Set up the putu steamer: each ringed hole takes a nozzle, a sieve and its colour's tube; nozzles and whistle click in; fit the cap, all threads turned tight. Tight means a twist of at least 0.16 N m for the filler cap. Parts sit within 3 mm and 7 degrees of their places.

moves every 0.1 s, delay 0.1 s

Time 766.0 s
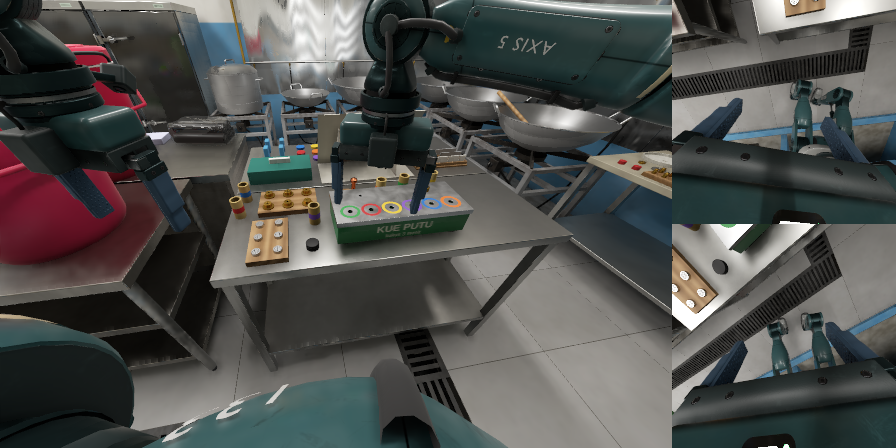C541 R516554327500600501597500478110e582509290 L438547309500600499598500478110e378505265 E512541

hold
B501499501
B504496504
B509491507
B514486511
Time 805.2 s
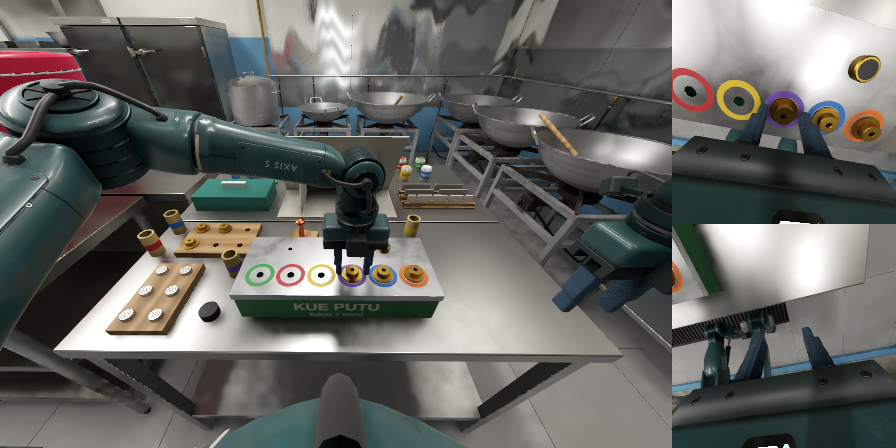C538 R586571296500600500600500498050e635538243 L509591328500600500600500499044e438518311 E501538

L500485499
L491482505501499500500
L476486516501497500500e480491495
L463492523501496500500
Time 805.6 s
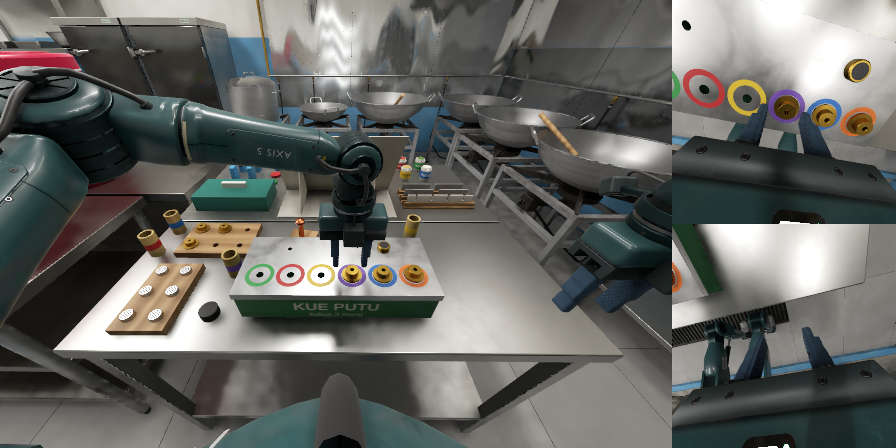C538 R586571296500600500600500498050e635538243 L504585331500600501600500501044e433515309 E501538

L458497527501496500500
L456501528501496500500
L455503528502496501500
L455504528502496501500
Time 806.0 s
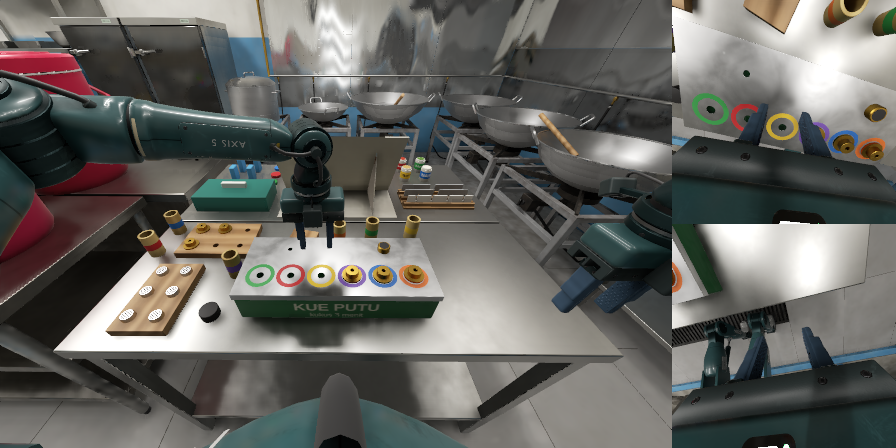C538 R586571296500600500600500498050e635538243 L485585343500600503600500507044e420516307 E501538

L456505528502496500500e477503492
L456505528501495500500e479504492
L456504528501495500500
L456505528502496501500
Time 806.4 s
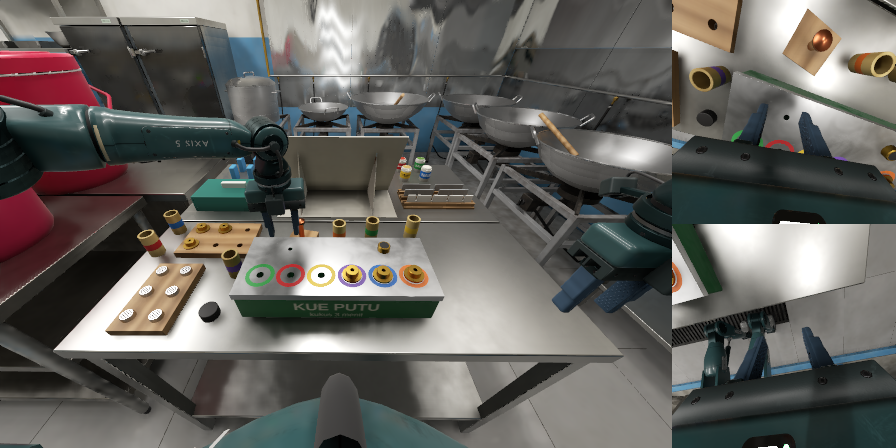C538 R586571296500600500600500498050e635538243 L468587353500600504599500513044e412518304 E501538

L456506528502496501500
L456506528502496500500
L456506528502496500500
L456506528502495501500
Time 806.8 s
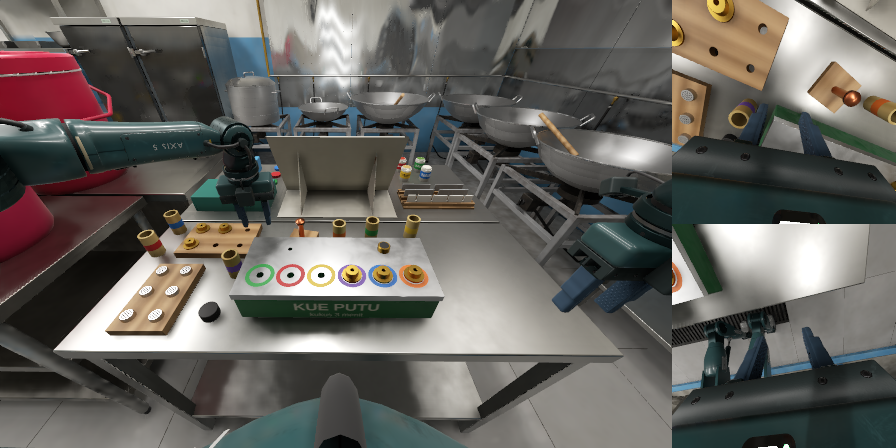C538 R586571296500600500600500498050e635538243 L446590367499600507598500520044e405524302 E501538

L456507528502495501500
L457508528501496501500
L457509528501496500500
L459511526502496500500
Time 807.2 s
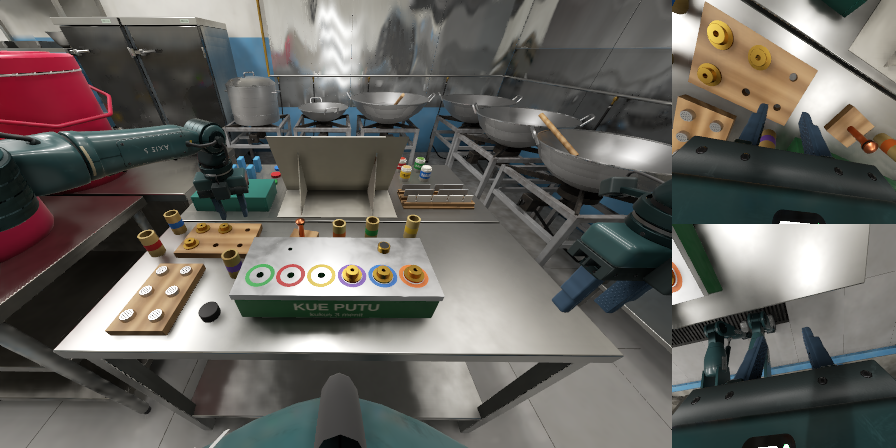C538 R586571296500600500600500498050e635538243 L427593380498600509596500526044e406529304 E501538

L462515524502496501500
L472517519502496501500
L485519511502496501500
L494515505
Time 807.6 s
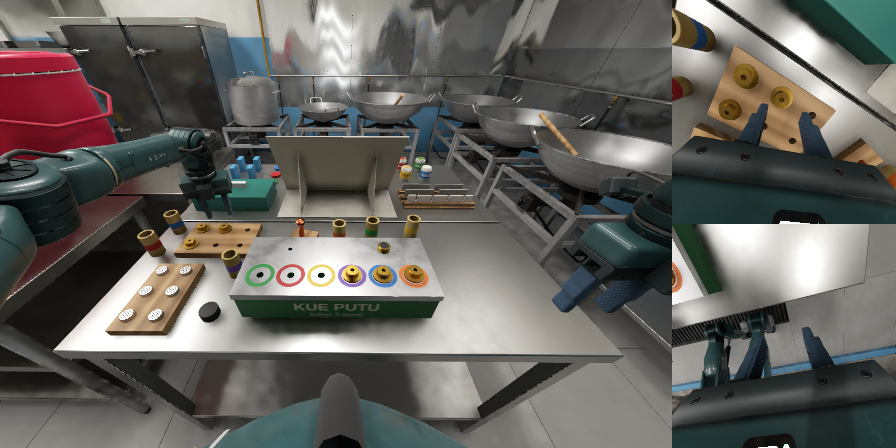C538 R586571296500600500600500498050e635538243 L414599387497599511595500532044e410535307 E501538

hold
hold
hold
hold
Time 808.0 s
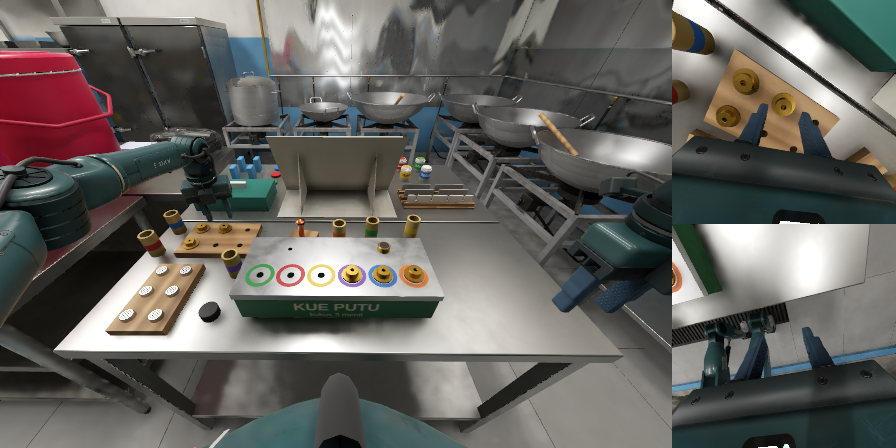C538 R586571296500600500600500498050e635538243 L414602388496599511595500533044e411537307 E501538

L500506501
L500513501
L500516500
L500515500500500500492
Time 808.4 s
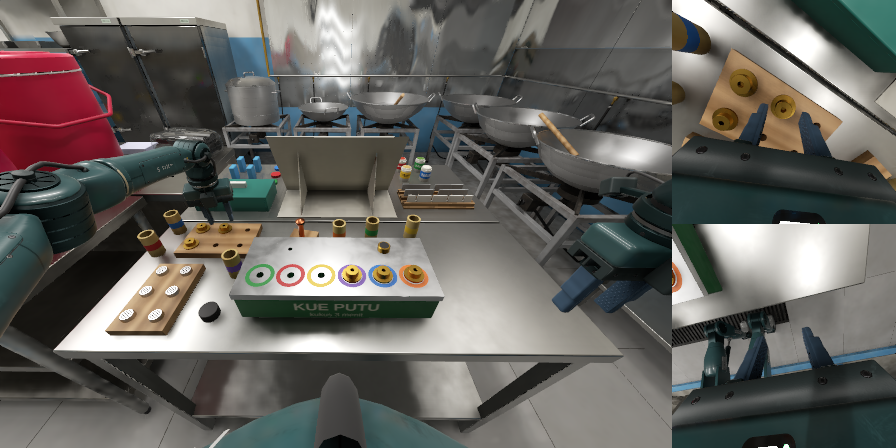C538 R586571296500600500600500498050e635538243 L414607388496599511595500532044e411540308 E501538

L500512500
L500510500
L500506500
L500503500
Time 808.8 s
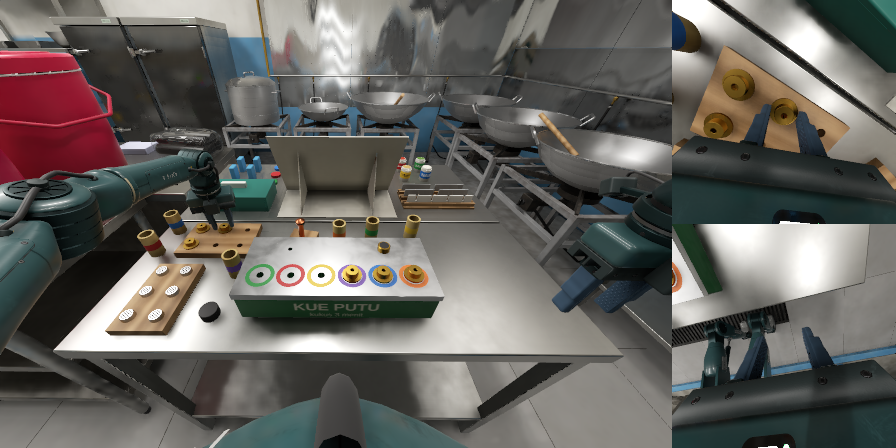C538 R586571296500600500600500498050e635538243 L414611388496599511595500532036e412542308 E501538

hold
hold
L500500500500499500464
hold
hold
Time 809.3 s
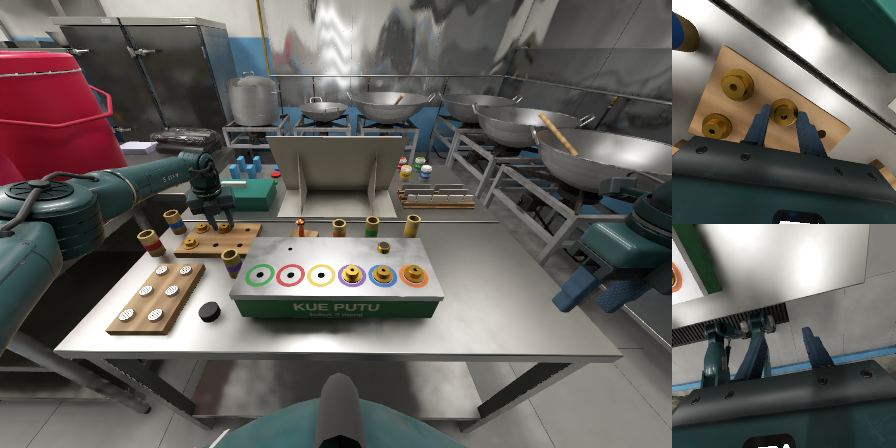C538 R586571296500600500600500498050e635538243 L414611388496599511594500533030e412542308 E501538

hold
hold
hold
L500499500
L500490500
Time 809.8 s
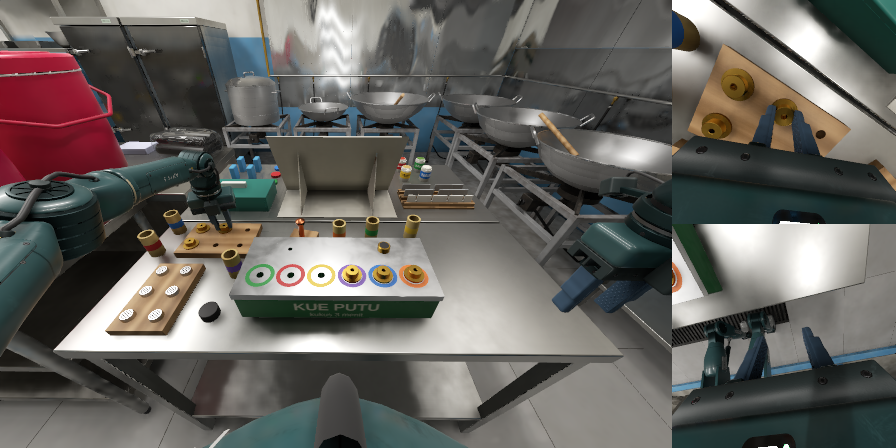C538 R586571296500600500600500498050e635538243 L414611388496599511594500533024e412542308 E501538

L500478500500501500500
L503464497500502500500e493476495
L509457493500504500500
L521459484500505500500
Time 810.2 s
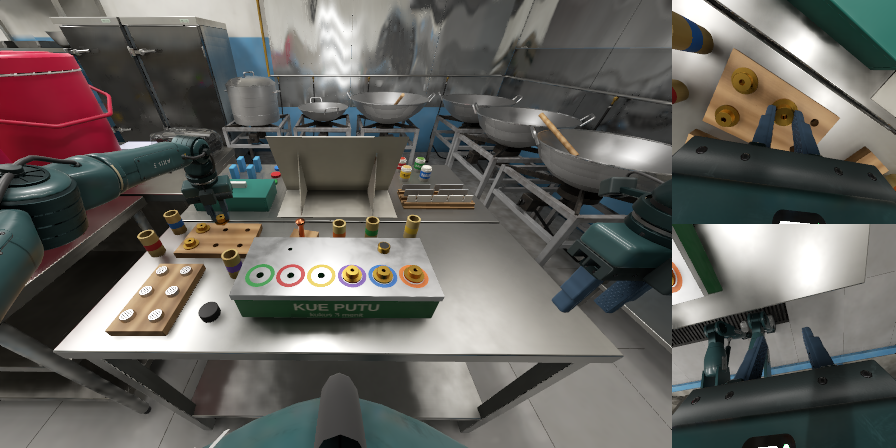C538 R586571296500600500600500498050e635538243 L416597387496599512595500530024e409533306 E501538

L532468475500505500500
L539478470500505500500
L541485468499504500500
L544490466499504500500
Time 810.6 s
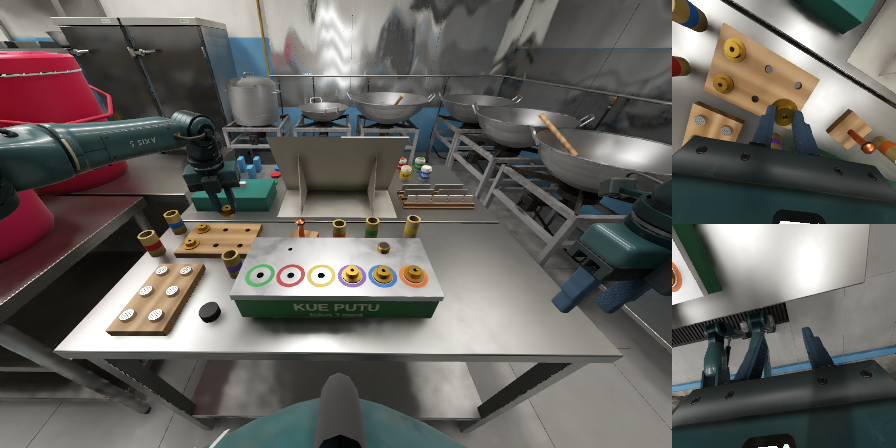C538 R586571296500600500600500498050e635538243 L431587375496599512597501523024e402524300 E501538

L545492466499505500500
L544494467500505499500e501487496
L545496467500505499500
L545497466499505500500
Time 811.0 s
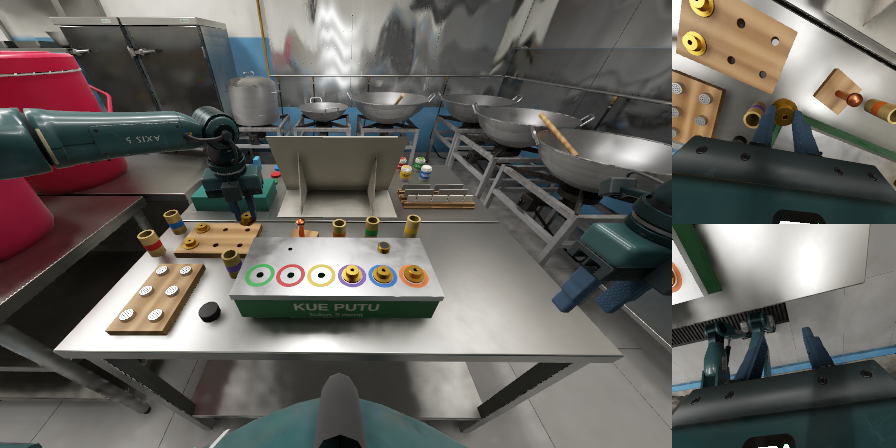C538 R586571296500600500600500498050e635538243 L451583360498599513599500516024e401518298 E501538

L545497466499505500500
L545498466500505500500
L545498467500504500500
L545499467499504500500e522489508
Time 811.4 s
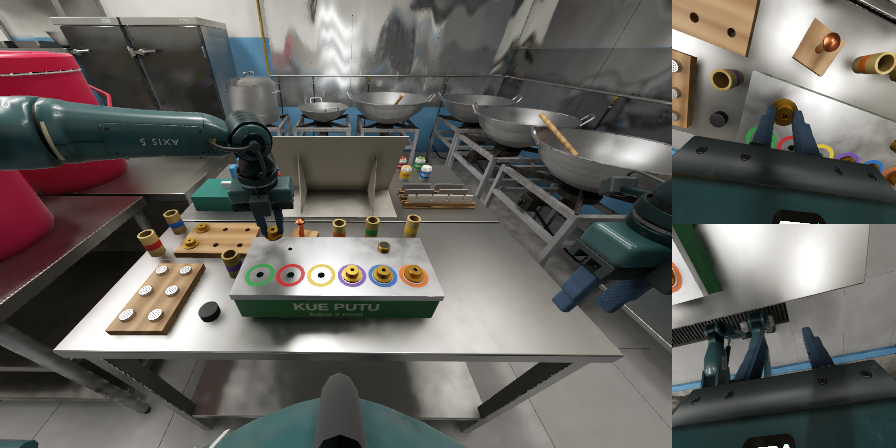C538 R586571296500600500600500498050e635538243 L470582345498599513600501509024e407514301 E501538

L544500467499505499500e524489508
L542502468500505499500
L538504472500505500500
L528507479500504500500
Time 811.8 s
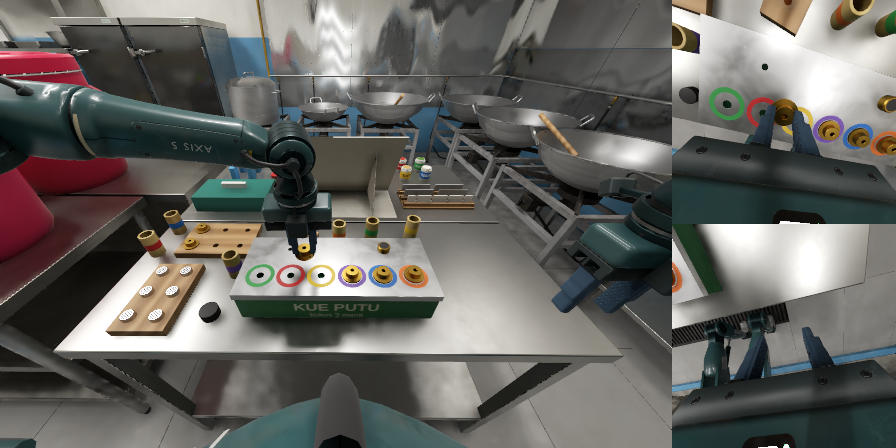C538 R586571296500600500600500498050e635538243 L487583333499599513600500503024e416511303 E501538

L517510487500503499500
L508507494
L502502499500501500500
hold
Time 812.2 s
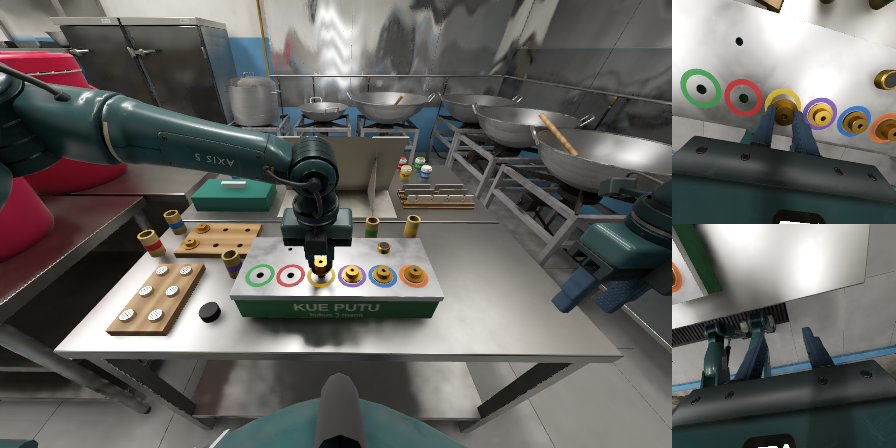C538 R586571296500600500600500498050e635538243 L493586328500599513600500499024e422512306 E501538

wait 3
L499500501
hold
L500500501
hold
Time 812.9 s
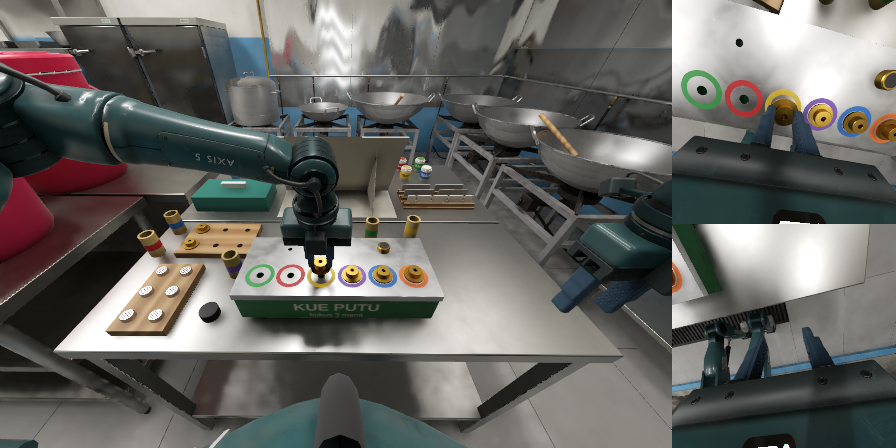C538 R586571296500600500600500498050e635538243 L493586328500599513600500499024e422512306 E501538

hold
L500503499
L500507498
L500508498
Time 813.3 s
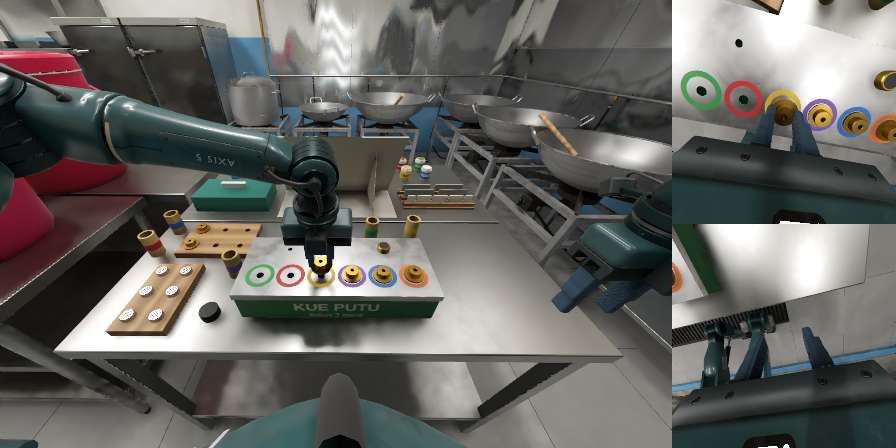C538 R586571296500600500600500498050e635538243 L493587328500599513600500499024e422513306 E501538

L500508499
L500509500
L500509500
L500510500
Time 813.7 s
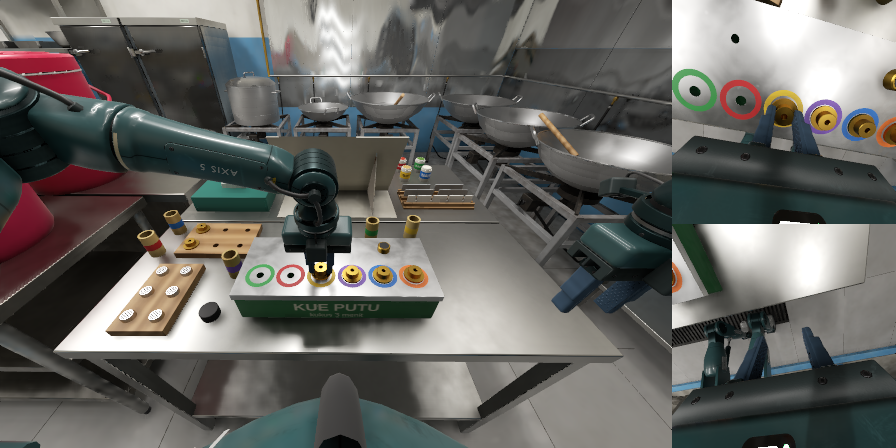C538 R586571296500600500600500498050e635538243 L493590328500599513600500499024e422514307 E501538

L500511500
L500512500
L500513500
L500510500
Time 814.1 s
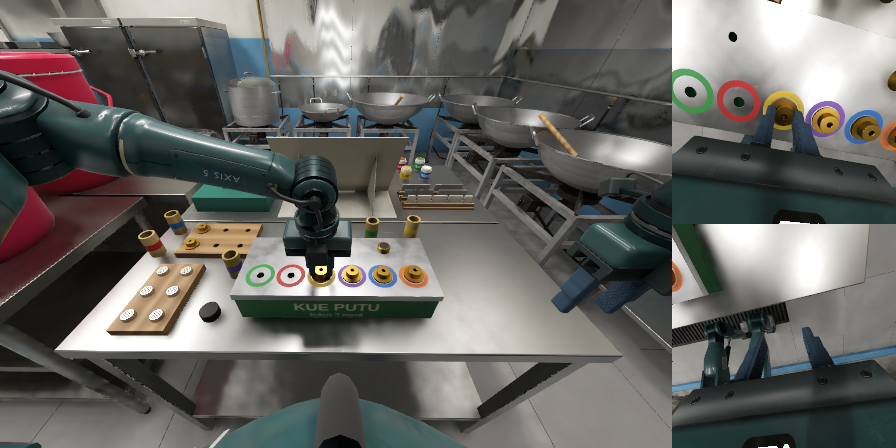C538 R586571297500600500600500498050e635538243 L493592328500599513600500499024e423515307 E501538

L500509500
L500503500
L500498500
L500497500
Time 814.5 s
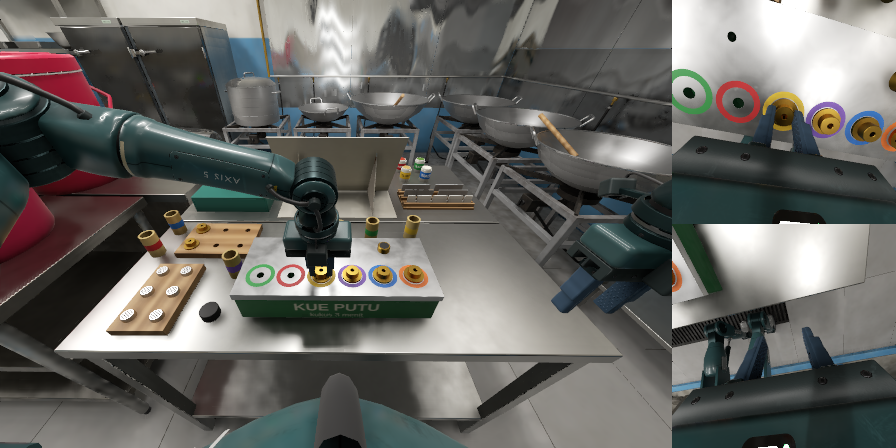C538 R586571296500600500600500498050e635538243 L493592328500599513600500499024e422515307 E501538

hold
hold
hold
L500497500500500500520
hold
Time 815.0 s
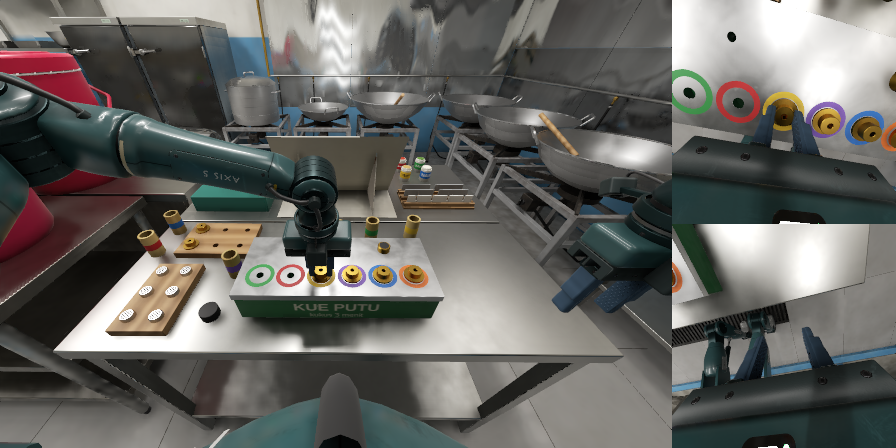C538 R586571296500600500600500498050e635538243 L493592328500599512600500499024e422515307 E501538

hold
hold
L500499499
L499490499e500491496
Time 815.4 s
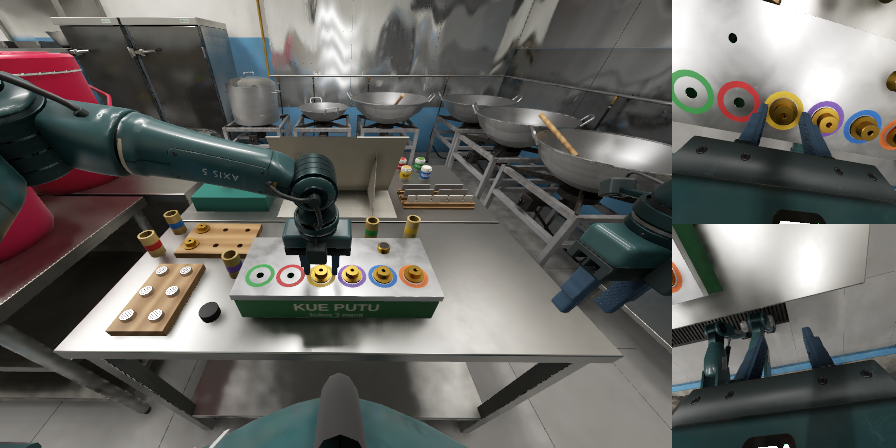C538 R586571296500600500600500498050e635538243 L493591328500599513600500499044e422515307 E501538

L496482501
L481483509499498500500
L464489516498496500500
L454496520498495500500
